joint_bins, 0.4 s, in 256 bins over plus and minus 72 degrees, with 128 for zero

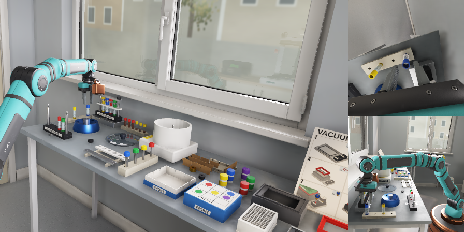R joints -15 37 55 0 88 122, 975 251 104, 0 0 -100, 96 -29 0, 38. Camera -383 -913 533, 89 38 -26, 41 -90 10

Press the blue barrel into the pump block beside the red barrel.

128 128 131 128 125 128 88
